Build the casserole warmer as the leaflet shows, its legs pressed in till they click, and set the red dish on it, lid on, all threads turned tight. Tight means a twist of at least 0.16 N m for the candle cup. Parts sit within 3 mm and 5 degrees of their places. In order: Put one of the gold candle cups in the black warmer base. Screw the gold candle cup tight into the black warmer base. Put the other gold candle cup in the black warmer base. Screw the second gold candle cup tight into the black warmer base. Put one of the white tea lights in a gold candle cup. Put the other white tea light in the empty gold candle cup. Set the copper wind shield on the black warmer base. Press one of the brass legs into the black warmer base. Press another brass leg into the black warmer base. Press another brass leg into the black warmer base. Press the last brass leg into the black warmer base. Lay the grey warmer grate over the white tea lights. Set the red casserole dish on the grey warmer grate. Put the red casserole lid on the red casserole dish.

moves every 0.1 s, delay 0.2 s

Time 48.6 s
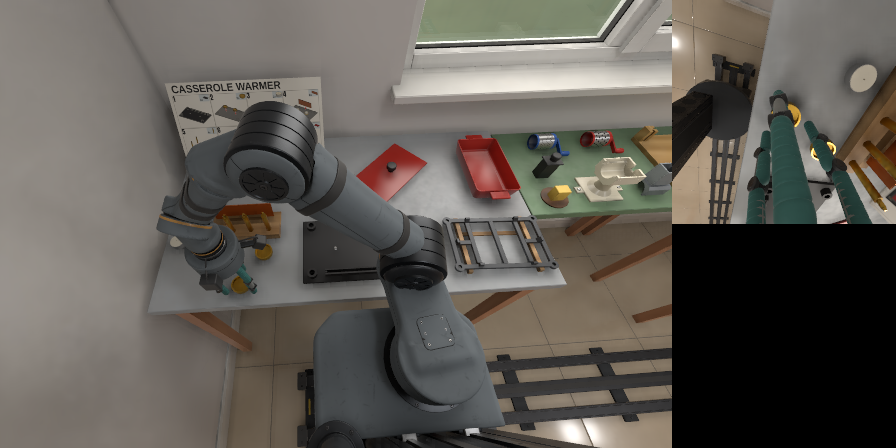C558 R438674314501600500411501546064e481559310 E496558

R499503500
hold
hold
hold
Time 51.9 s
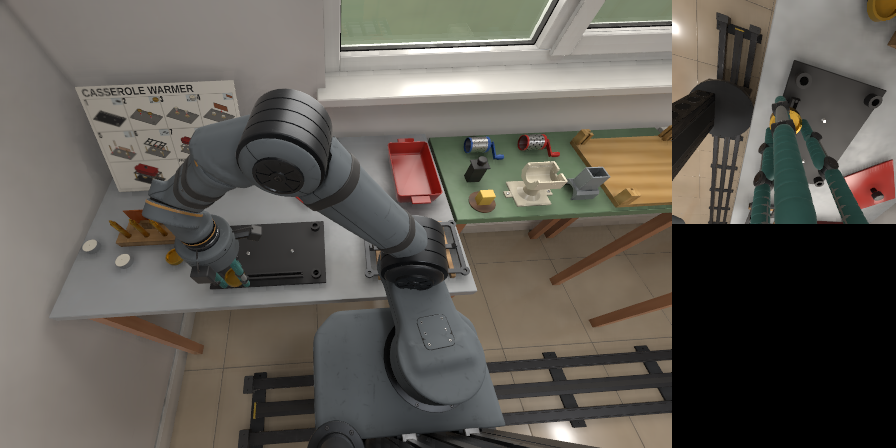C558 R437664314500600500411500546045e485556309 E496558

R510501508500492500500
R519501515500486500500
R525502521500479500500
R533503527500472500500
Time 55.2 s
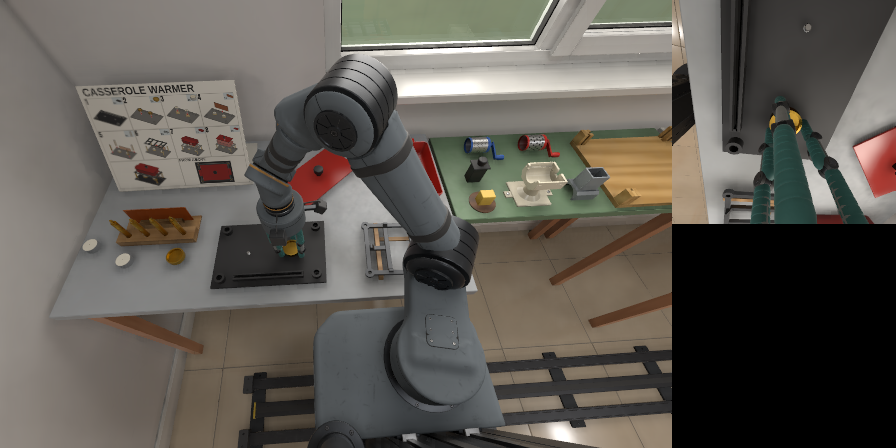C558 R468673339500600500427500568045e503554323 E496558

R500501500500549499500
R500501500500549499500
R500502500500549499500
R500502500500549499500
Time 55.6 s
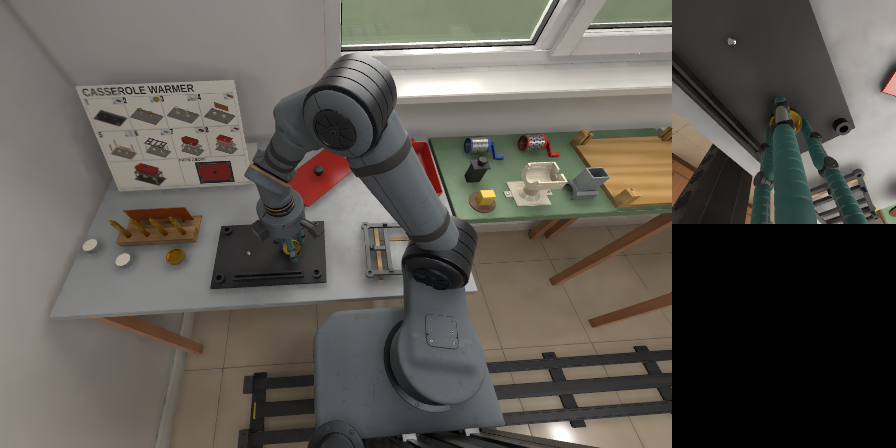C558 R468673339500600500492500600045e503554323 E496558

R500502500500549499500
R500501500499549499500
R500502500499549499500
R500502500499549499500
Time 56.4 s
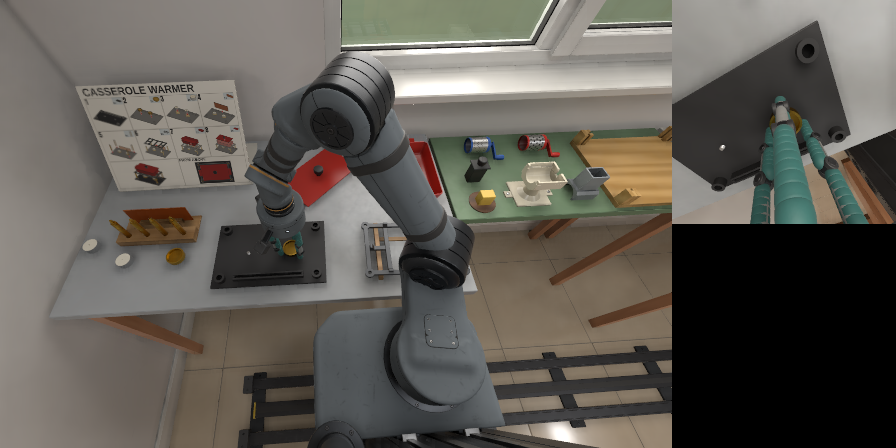C558 R468673339500600500599500514045e502553323 E496558

R500502500499549499500
R500502500499549499500
R500502500499549500500
R500502500499549500500
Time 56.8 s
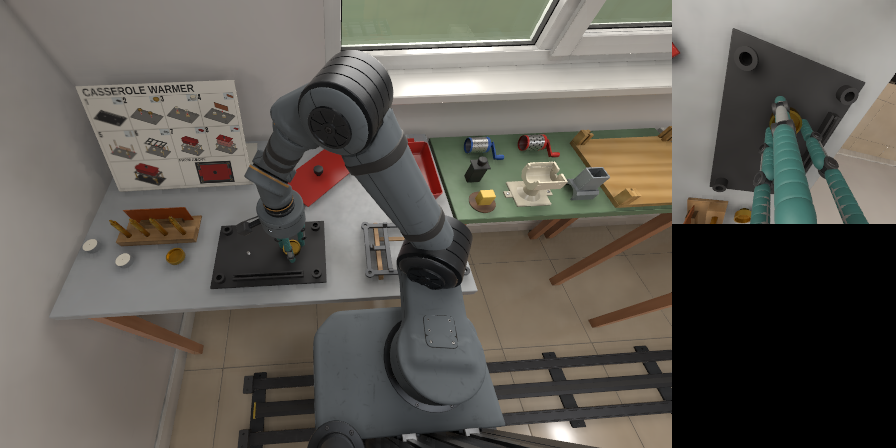C558 R468674339500600500582500443045e501553323 E496558

R500501500499549500500
R500502500499548500500
R500502500499545500500
R500502500499540500500
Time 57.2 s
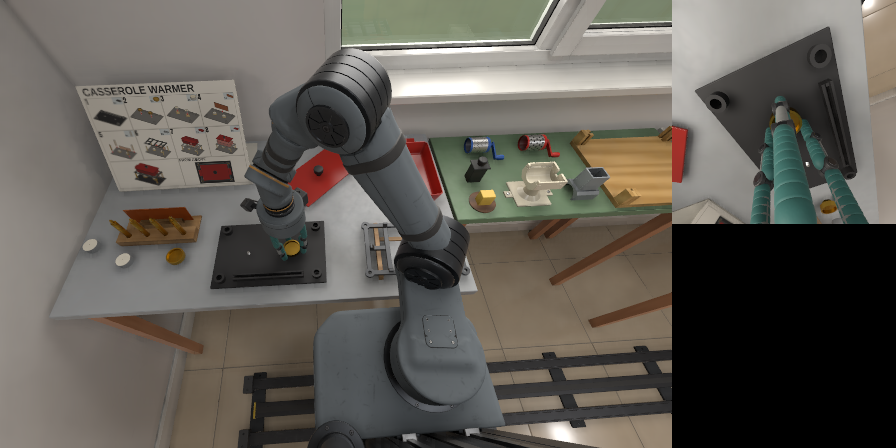C558 R468674339500600500521500402045e501553323 E496558

R500501500499526500500
R500501500499510500500
hold
hold
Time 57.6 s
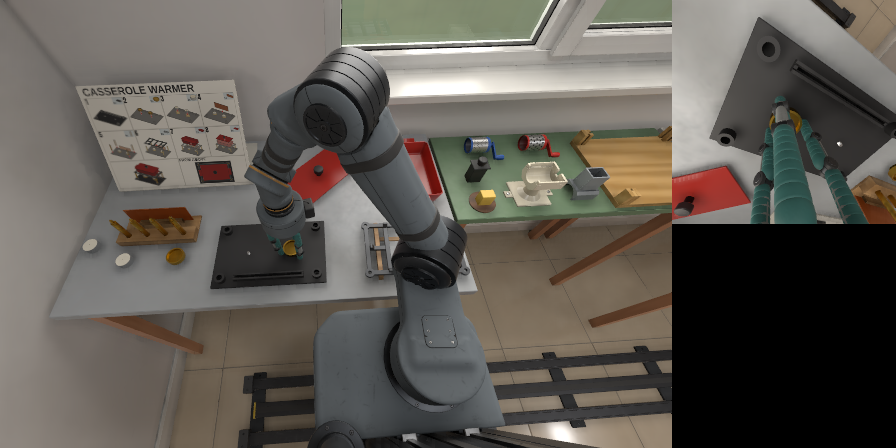C558 R468674339500600500474500403045e500552323 E496558

R500500500500500500500
hold
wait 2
R500501500499500500510
R500501500499498500500
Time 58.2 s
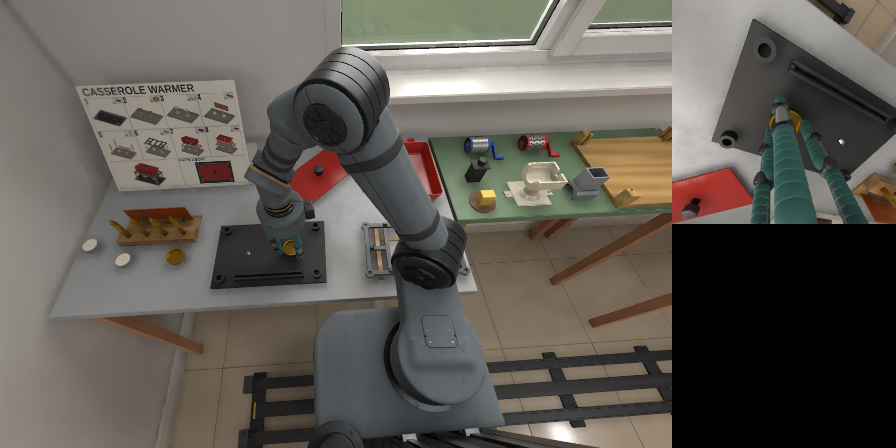C558 R468674339500600500472500404045e500552323 E496558

R500500500499484500500
R500499500500468500500
R500498500500455501500
R500498500500448501500
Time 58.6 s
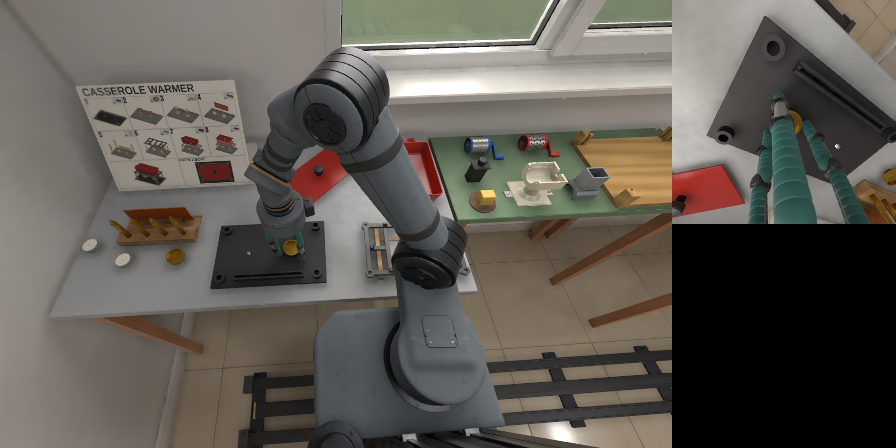C558 R468674339500600499489499401056e500552324 E496558

R501499500500445500500
R500500500500445500500
R500500500500445501500
R500500500500445501500
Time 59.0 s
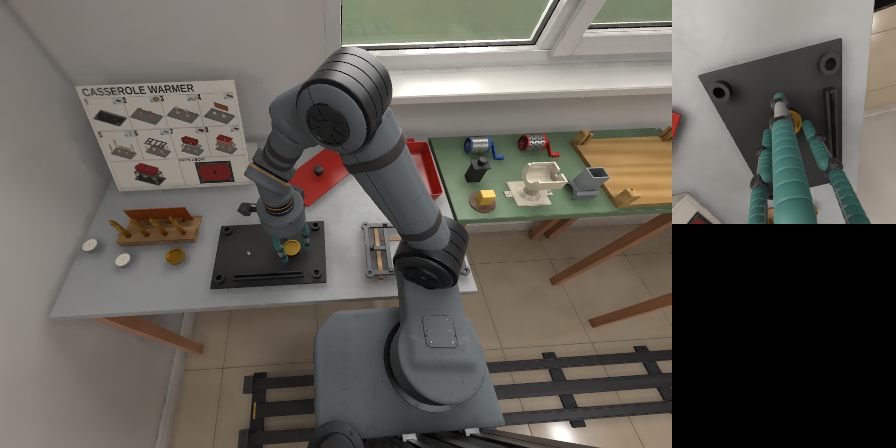C558 R468673339500600500571500429056e501552323 E496558

R500500500500445500500
R500500500500445500500
R500500500500445500500
R500500500500445500500
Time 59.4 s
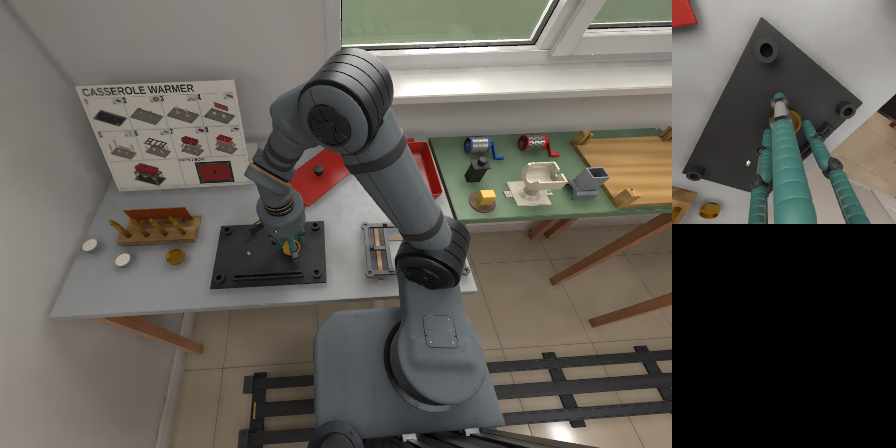C558 R468673339500600500600500496056e501553323 E496558

R500500500500445500500
R500500500499445501500
R500500500499445501500
R500500500500444500500
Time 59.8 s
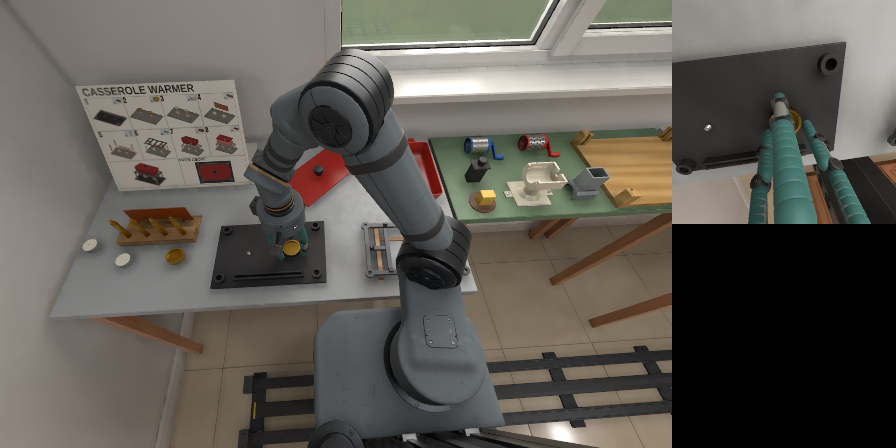C558 R468673339500600499562501579056e502553323 E496558

R500500500500444500500
R500500500500445500500
R500500500500445501500
R500500500500445501500
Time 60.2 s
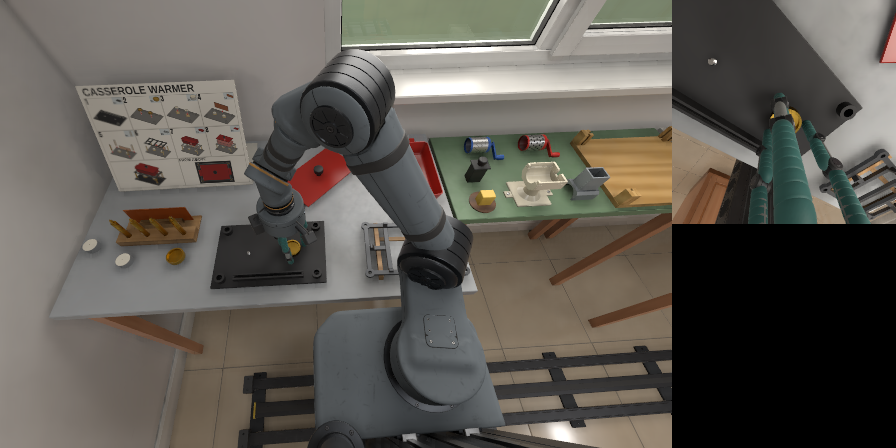C558 R468673339500600499482501598056e502553323 E496558

R500500500500445500500
R500500500500445500500
R500500500500445500500
R500500500500445501500
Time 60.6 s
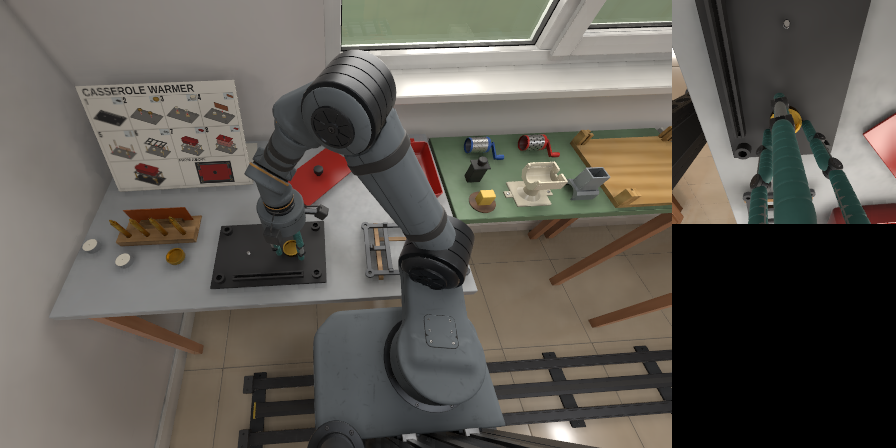C558 R468673338500600499420500560056e502553323 E496558

R500501500500445501500
R500502500500446500500
R500503500500450500500
R500502500500458501482
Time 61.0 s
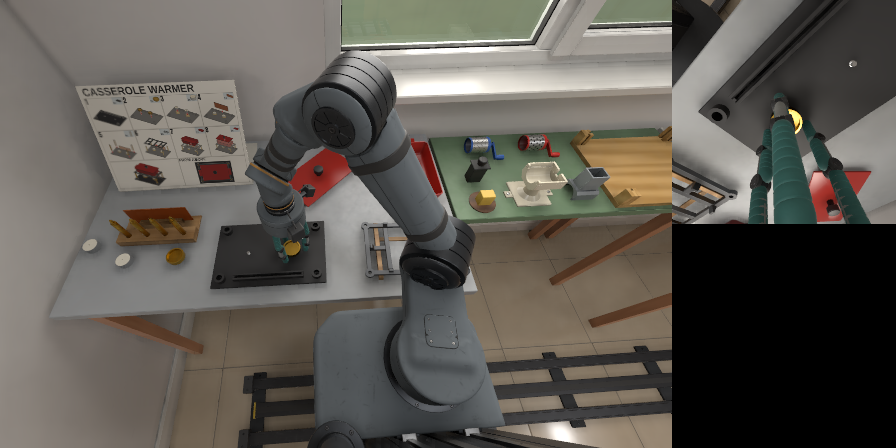C558 R468673338500600499404500471056e502554324 E496558

R500501500500474501500
R500500500501489500500
hold
hold
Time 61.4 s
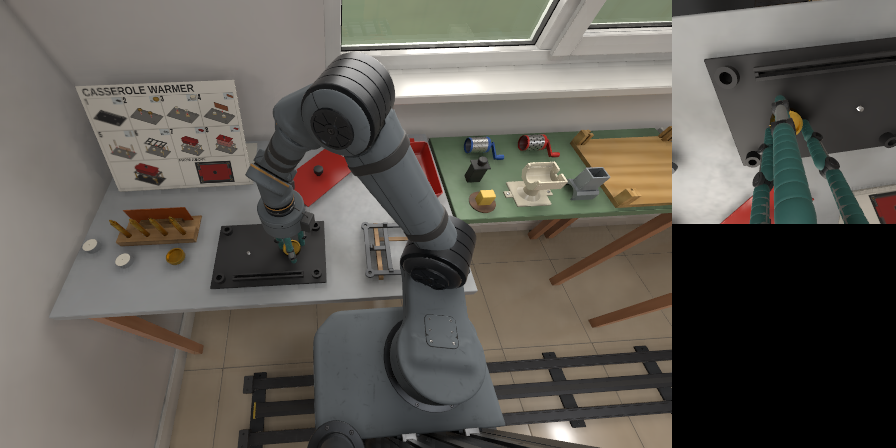C558 R468674339500600499425499434046e502554324 E496558

R501500500500516500500
R501500500500534500500
R501500500500545500500
R501499500500552500500
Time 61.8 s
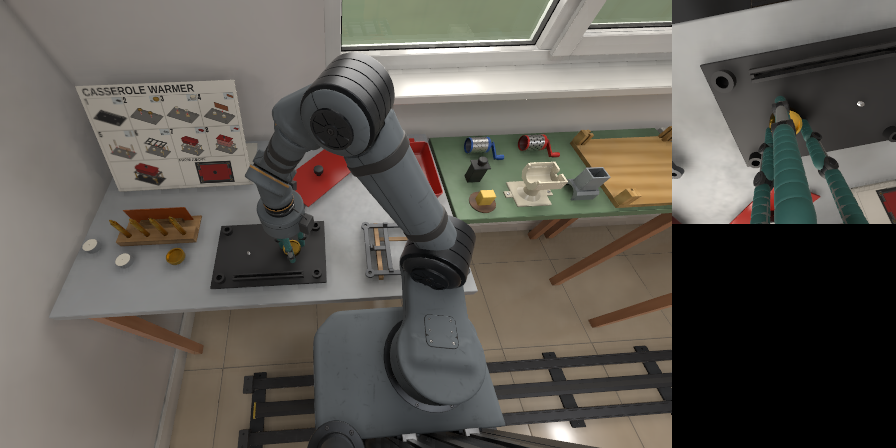C558 R468674339500600500415500447045e502554323 E496558

R501499500500555499500
R501499500500555499500e501502500
R501499500500555499500
R501499500500555499500
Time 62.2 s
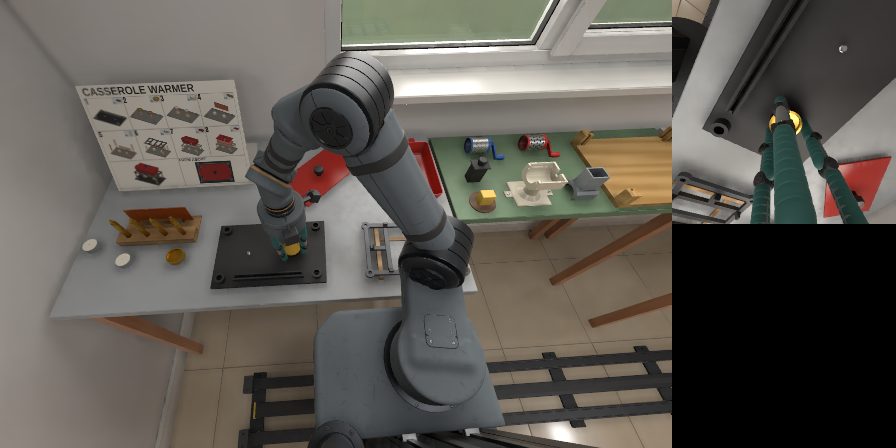C558 R468674339500600500403500523045e502553323 E496558

R501499500499555499500
R501498500499555499500
R501498500499555499500
R501498500499555499500
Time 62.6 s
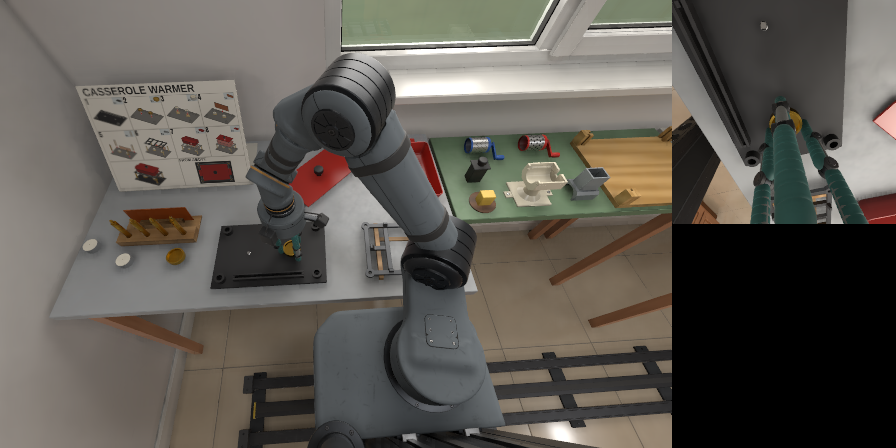C558 R468674339500600500452500588045e502554323 E496558

R501498500499555499500
R501498500499556499500
R501498500499555499500
R501498500499555499500
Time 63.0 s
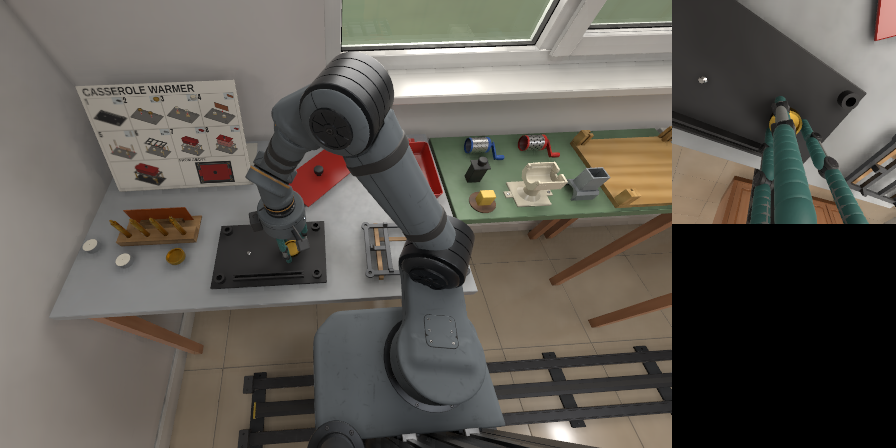C558 R468674338500600500544500590045e502553323 E496558

R501498500499555500500
R501498500499555500500
R501498500499555499500
R501498500499555500500e502502501
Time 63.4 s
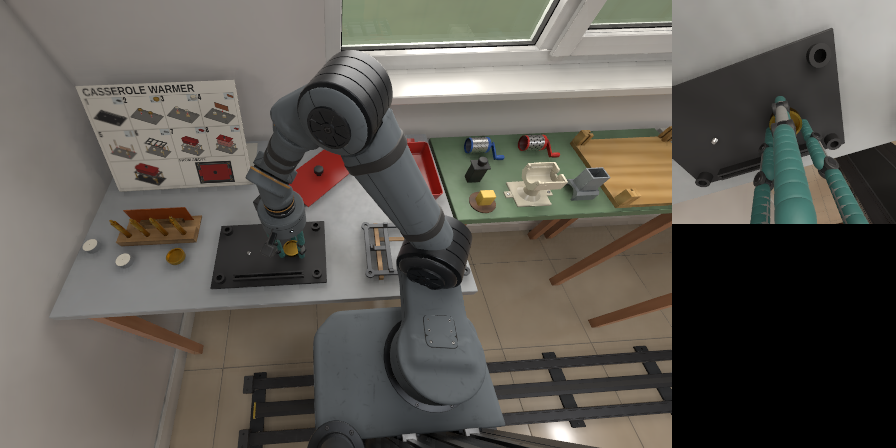C558 R469674338500600500593500537045e502553323 E496558

R501498500499555500500
R501498500499555500500
R501498500499556500500
R501498500499556500500
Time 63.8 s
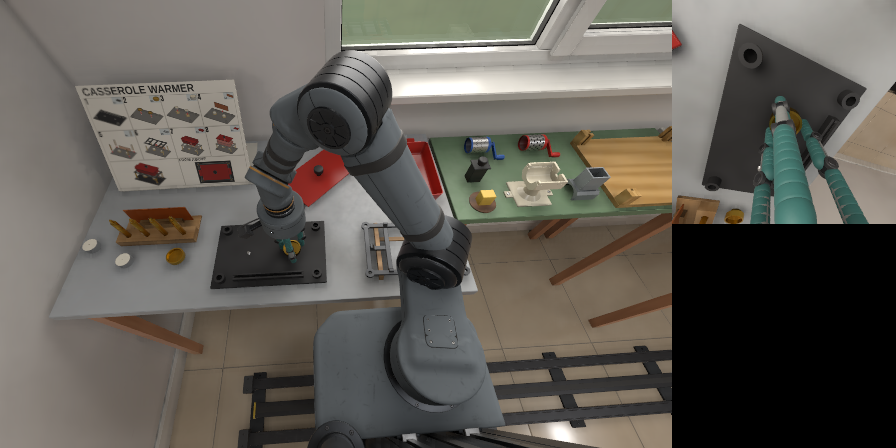C558 R468674338500600500590500456045e501553323 E496558

R501498500499555500500
R501498500499554500500
R501498500499549500500
R501498500499542500511
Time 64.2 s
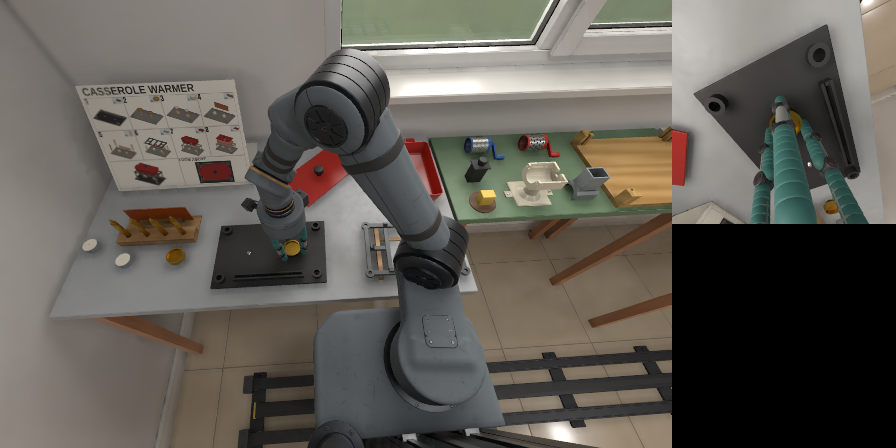C558 R468674338500600500527500404045e501553323 E496558

R501498500499526500500
R500498500500511500500
R499500500500503500500
hold
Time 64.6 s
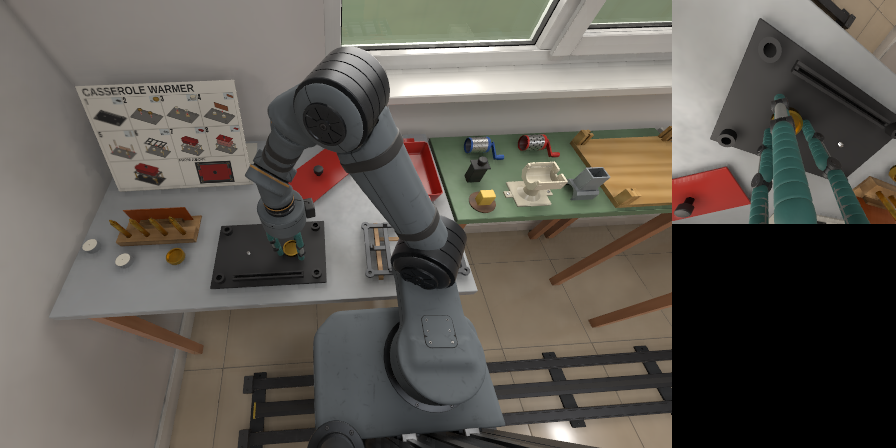C558 R468674339500600500474500403057e500552323 E496558

R500500500
hold
R500500500500497500500
R500500500500484500500
R500499500500468501500
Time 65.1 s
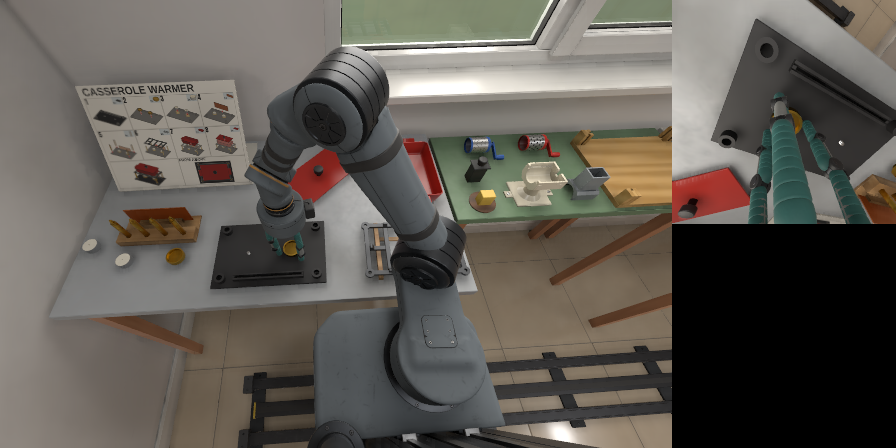C558 R468674339500600500474500403057e500552323 E496558

R500498500500456501500
R500498500500448500500
R499498500500445500500
R500498500500445500500
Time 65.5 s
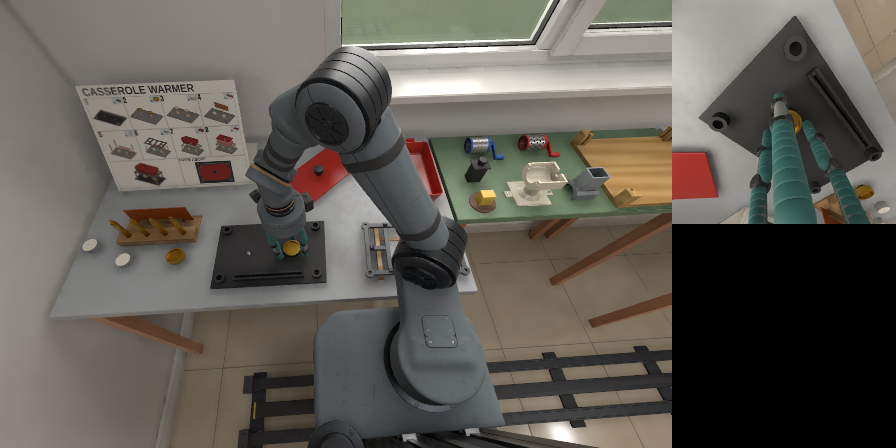C558 R468673339500600500527500404057e501552323 E496558

R501498500500445500500
R500499500500445500500
R500500500500445500500
R500500500500445500500
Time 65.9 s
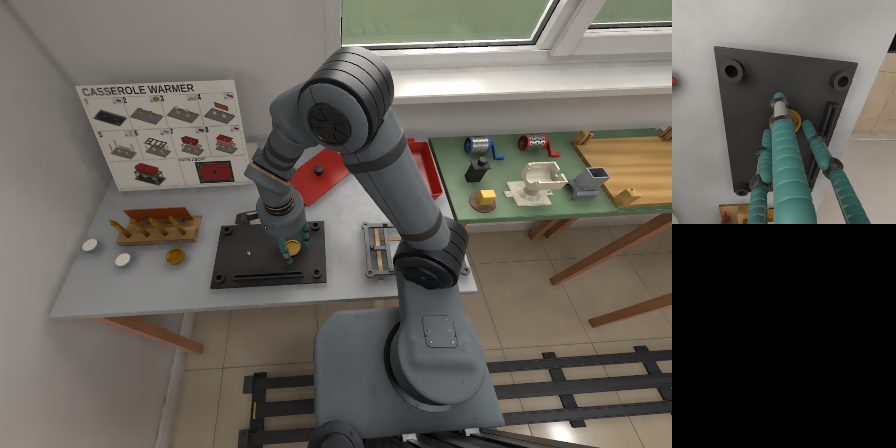C558 R468672339500600500585500447057e502552323 E496558

R500500500500446501500
R500500500500445500500
R500500500500445500500
R499500500499445500500
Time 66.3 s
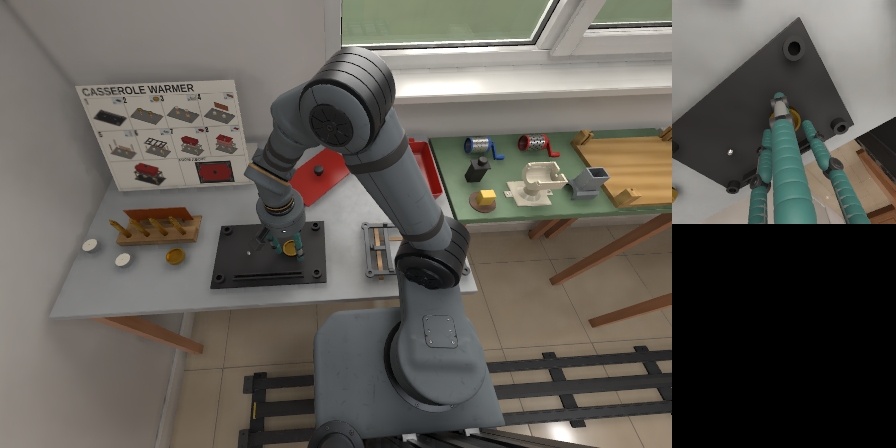C558 R468672339500600500596500528057e502552323 E496558

R500500500500446500500
R500500500500445500500
R500500500500445500500
R500500500500445500500
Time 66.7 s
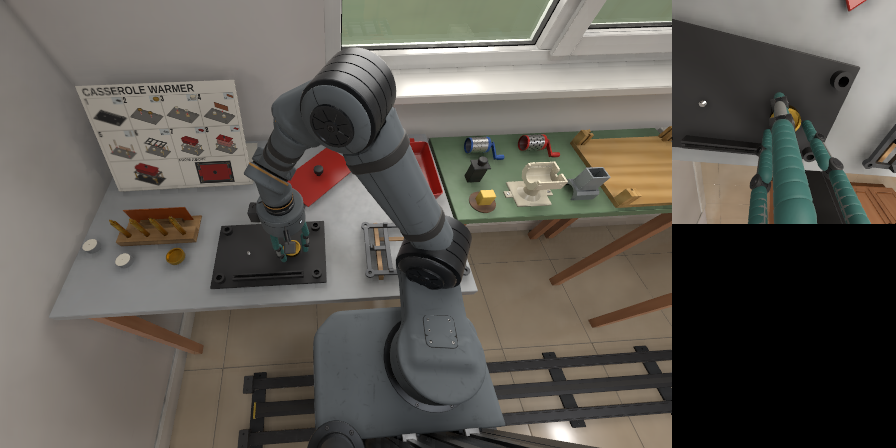C558 R468672338500600500533500594057e502552323 E496558

R500500500500445500500
R500500500500445500500
R500500500500446500500
R500500500500445500500
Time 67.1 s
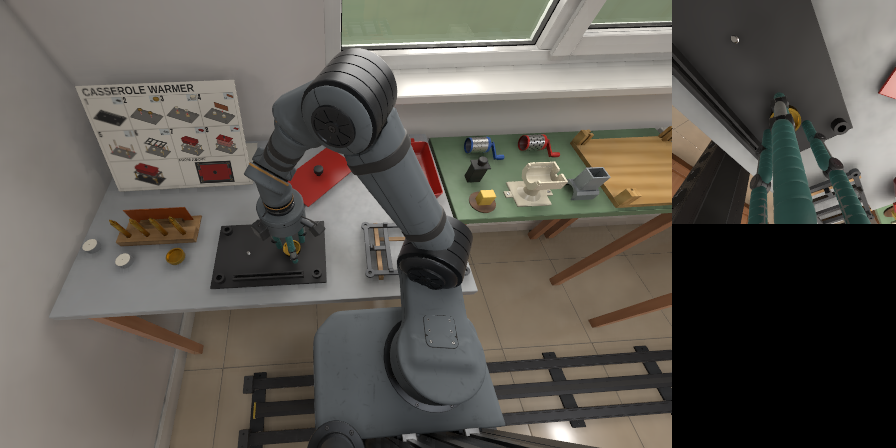C558 R468672339500600500451500587057e502553323 E496558

R500500500500445500500
R500500500500445500500
R500501500500445500500
R500502500500446500500
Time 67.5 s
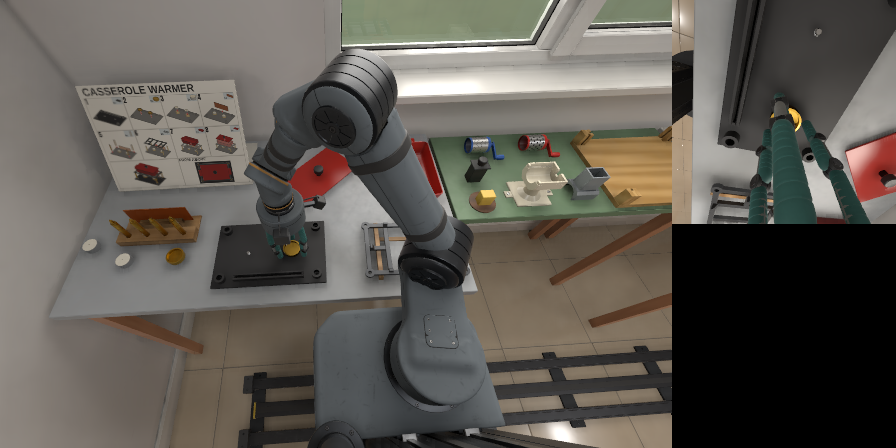C558 R468672338500600500405500532057e503553323 E496558

R500503500500451500500
R500502500500459501481
R500501500500475501500
R501500500500489500500
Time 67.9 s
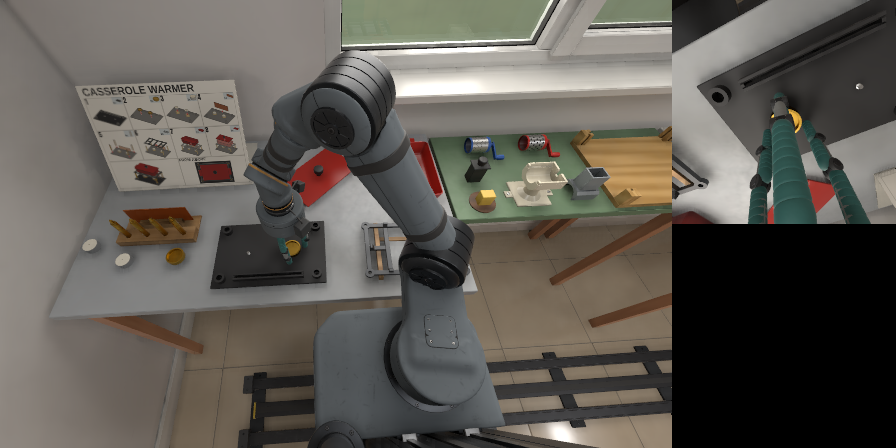C558 R468673338500600500415500447057e502553323 E496558

R500500500
hold
hold
hold
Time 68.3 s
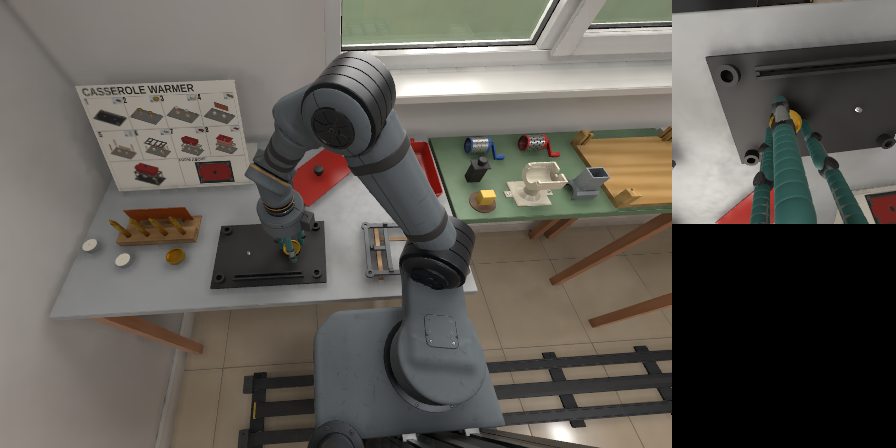C558 R468673338500600499425500434046e502553323 E496558

hold
R500500500501516500500
R500500500501534500500
R501500500501545499500e503502498
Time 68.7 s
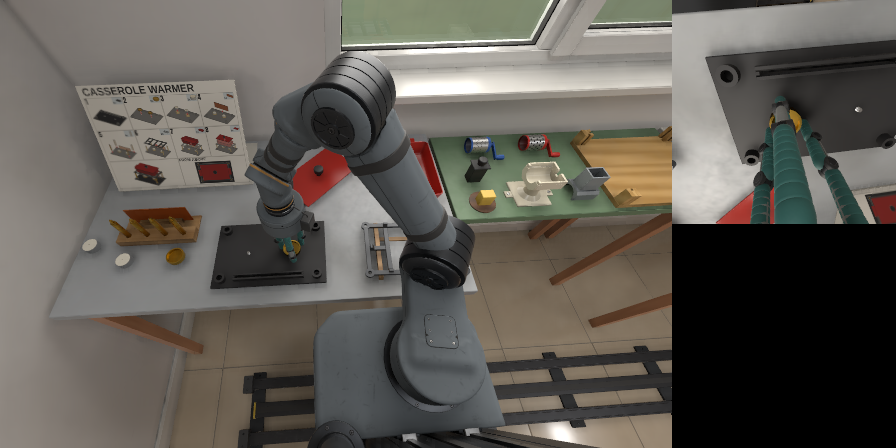C558 R468673338500600500423500436046e502553323 E496558

R501500500500551499500
R501500500500555500500
R501500500500555500500
R501500500500555500500
